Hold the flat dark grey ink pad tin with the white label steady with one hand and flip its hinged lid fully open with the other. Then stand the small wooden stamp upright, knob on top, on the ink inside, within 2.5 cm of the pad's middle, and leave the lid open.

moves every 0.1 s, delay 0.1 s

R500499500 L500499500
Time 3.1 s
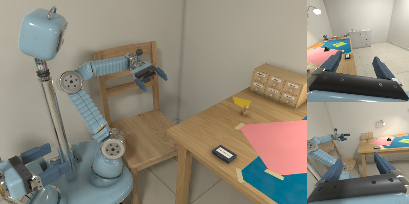C531 R435617365569507572573496432094e339613380 L500617473549507413415526454094e407617477

R500496500 L500496500
R500489500e500491500 L500489500e500491500
R500481501e500482500 L500482501e500482500
R500478501e500477500 L500479501e500477500
R500483501e500481500 L500483501e500482500
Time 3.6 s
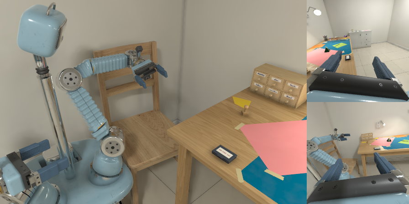C531 R435612365569507573573496432094e339610380 L500612473549507413415526454094e407614477

R500490500 L500490500
hold
hold
hold
hold
R513503507495499499463 L507503495501499501486
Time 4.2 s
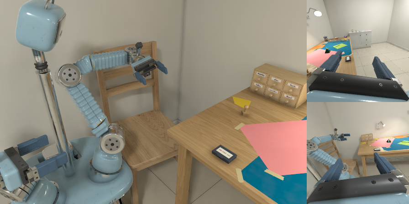C531 R435609365569507572573496431094e339605380 L500609473549507413415526454094e407610477

R527508514489499497500 L515509489502498502500
R541514521483499496500 L523514482502497504500
R546516523481499496500 L526516480503497505500
R549517524480498496500 L528518478503496505500
R550517523480498496500 L529518478504496505500
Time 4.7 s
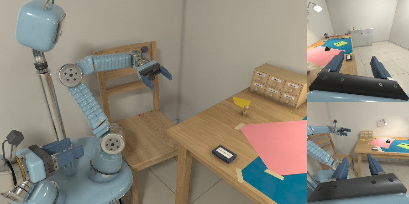C531 R447614372568517571573481435057e345604379 L507614467551512415415523452080e410608475

R550517523480498495500 L529518478504496505500
R549517524479499495500 L529518478504496505500e516491492
R550517524479499495500 L529518477503496505500e516491492
R550516524479499495500 L528518477503496505500e517492493
R550516523480499495500 L528518477503496505500e517493495
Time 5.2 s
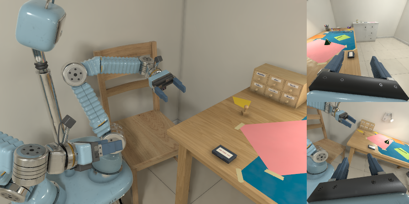C531 R471622383567535565573455448057e358601377 L522623456555521419417519448080e417604471

R550516523480499495500 L528518478503496505500e518493496
R550516523479499495500 L529518477503496504500e519493497
R549516523479498495500 L528518478504496504500
R550516523479498495500 L528518478504496505500
R550516522480499495500 L528518478504496505500
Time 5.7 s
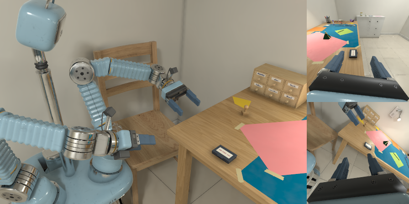C531 R495631395569549553570436469057e376600378 L536633445558530424418515444080e426600470

R549515522480499495500 L528518478504495505500
R547514521480499495500 L527519478504495505500
R544513519479498495500 L525519479503495505500
R540513516480499495500e536507525 L522519481503496505500
R540514515483499495500e536509526 L518521483503497504500
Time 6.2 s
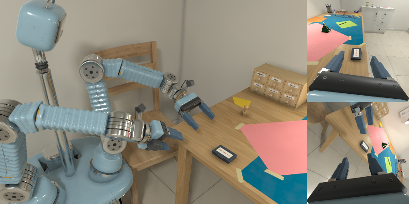C531 R518639405571559538565424495057e396602385 L549643435560540430421512439080e437598470

R539515514486499496500e536512523 L515522486502497503500
R535516511488499496500 L510521489502498502500
R529515508489500497500 L506517492502498502500
R517510504492500497500 L502510496
R508504502 L500504498
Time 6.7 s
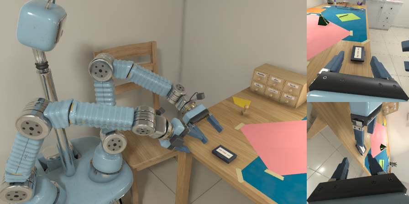C531 R535647411575562525560421515057e411607395 L557654429560546435423510436080e447597472

R502500500498500499500
hold
hold
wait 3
R498497500 L499497500
R497497500 L498496500
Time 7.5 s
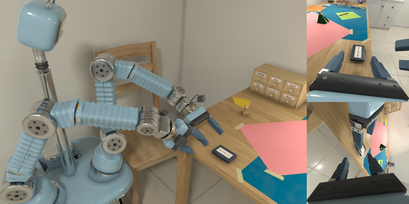C531 R538648412575562522559421518057e413608397 L557655428560547435424510436080e447597472

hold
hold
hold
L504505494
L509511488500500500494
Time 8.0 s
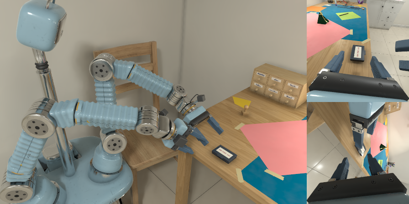C531 R537648412575562522559421518057e413608397 L557655428560547435424510436080e447597472

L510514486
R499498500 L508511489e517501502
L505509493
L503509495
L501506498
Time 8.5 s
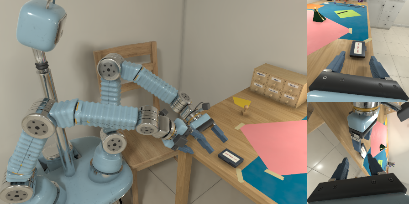C531 R537648412575562522559421518057e413608397 L561661423560547435424510436074e455598474

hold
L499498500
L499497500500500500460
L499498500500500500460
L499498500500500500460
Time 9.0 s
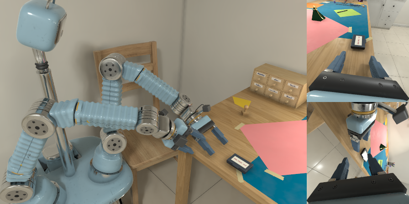C531 R537648412575562522559421518057e413608397 L562662422560547435424510436064e456598474

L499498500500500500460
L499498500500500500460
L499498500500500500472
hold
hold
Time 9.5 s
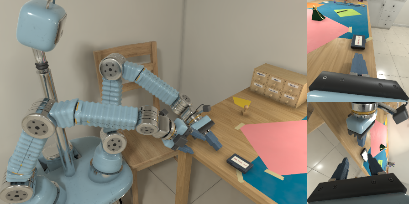C531 R537648412575562522559421518057e413608397 L562662422560547435424509436000e456598474

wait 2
L502491497500500500540
L506484492500499500540
L511483487500499499540
L513489484500499499540
L515495483500500500540
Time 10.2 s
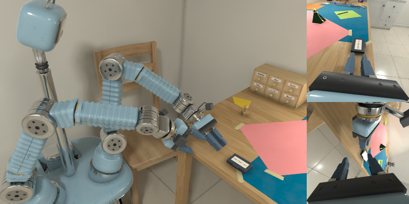C531 R537648412575562522559421518057e413608397 L565658419561547436424510435036e459598475

L514498483499500500530
L512501486
L509502489
L506504492
L504506494
